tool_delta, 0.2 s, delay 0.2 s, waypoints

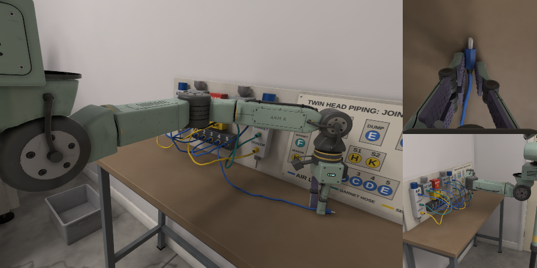R 370 332 469, 12 99 -3, -24 0 -97, 13. Base. Camera 353, 2 29 96, 100 -8 0

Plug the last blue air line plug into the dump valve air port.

R471534471500500501487 B500500500
